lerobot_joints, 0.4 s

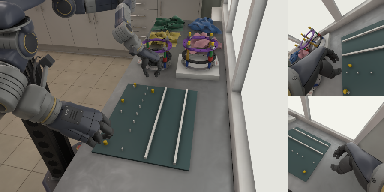R joints 95 62 -48 98 85 -96 2, 378 -453 231, 3 34 -94, 100 -9 0, 24, tips 15 27 125, 24 66 125, 7 67 125, -10 40 66, -22 39 60. L joints 19 84 -100 100 46 -87 100, 493 40 93, 0 1 -100, -97 -23 0, 25, tips 15 -27 124, 24 -67 125, 6 -67 125, -10 -40 67, -21 -39 59. Torso joints 655. Base. Camera 548 -823 641, -9 78 -62, 100 8 -4
{"right_j1.pos": 95.3, "right_j2.pos": 62.3, "right_j3.pos": -47.8, "right_j4.pos": 97.7, "right_j5.pos": 84.5, "right_j6.pos": -95.7, "right_j7.pos": 2.4, "right_grip.pos": 25, "right_thumb_x.pos": 14.8, "right_thumb_y.pos": 27.3, "right_thumb_z.pos": 124.5, "right_index_x.pos": 23.7, "right_index_y.pos": 66.1, "right_index_z.pos": 125.2, "right_middle_x.pos": 6.6, "right_middle_y.pos": 66.5, "right_middle_z.pos": 125.3, "right_ring_x.pos": -9.8, "right_ring_y.pos": 39.9, "right_ring_z.pos": 65.8, "right_little_x.pos": -21.6, "right_little_y.pos": 38.9, "right_little_z.pos": 59.7, "left_j1.pos": 19.0, "left_j2.pos": 84.4, "left_j3.pos": -99.9, "left_j4.pos": 100.0, "left_j5.pos": 45.9, "left_j6.pos": -86.6, "left_j7.pos": 99.6, "left_grip.pos": 26, "left_thumb_x.pos": 15.2, "left_thumb_y.pos": -27.1, "left_thumb_z.pos": 124.3, "left_index_x.pos": 23.5, "left_index_y.pos": -67.1, "left_index_z.pos": 125.4, "left_middle_x.pos": 6.4, "left_middle_y.pos": -66.7, "left_middle_z.pos": 125.2, "left_ring_x.pos": -9.9, "left_ring_y.pos": -40.0, "left_ring_z.pos": 66.5, "left_little_x.pos": -20.9, "left_little_y.pos": -39.0, "left_little_z.pos": 59.4, "t1.pos": 654.8, "forward.pos": 0.0, "left.pos": 0.0, "turn_left.pos": 0.0}

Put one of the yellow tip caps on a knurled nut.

{"right_j1.pos": 95.3, "right_j2.pos": 62.3, "right_j3.pos": -47.8, "right_j4.pos": 97.9, "right_j5.pos": 84.6, "right_j6.pos": -95.7, "right_j7.pos": 2.5, "right_grip.pos": 25, "right_thumb_x.pos": 14.8, "right_thumb_y.pos": 26.9, "right_thumb_z.pos": 124.0, "right_index_x.pos": 23.6, "right_index_y.pos": 66.7, "right_index_z.pos": 125.0, "right_middle_x.pos": 6.2, "right_middle_y.pos": 67.0, "right_middle_z.pos": 125.2, "right_ring_x.pos": -9.9, "right_ring_y.pos": 39.9, "right_ring_z.pos": 65.7, "right_little_x.pos": -21.4, "right_little_y.pos": 38.8, "right_little_z.pos": 59.7, "left_j1.pos": 12.9, "left_j2.pos": 80.6, "left_j3.pos": -102.8, "left_j4.pos": 93.8, "left_j5.pos": 42.7, "left_j6.pos": -84.9, "left_j7.pos": 102.8, "left_grip.pos": 26, "left_thumb_x.pos": 15.3, "left_thumb_y.pos": -26.8, "left_thumb_z.pos": 124.4, "left_index_x.pos": 23.7, "left_index_y.pos": -66.8, "left_index_z.pos": 124.6, "left_middle_x.pos": 6.4, "left_middle_y.pos": -66.9, "left_middle_z.pos": 125.3, "left_ring_x.pos": -9.9, "left_ring_y.pos": -40.3, "left_ring_z.pos": 66.9, "left_little_x.pos": -20.5, "left_little_y.pos": -39.0, "left_little_z.pos": 59.4, "t1.pos": 654.7, "forward.pos": 0.0, "left.pos": 0.0, "turn_left.pos": 0.0}
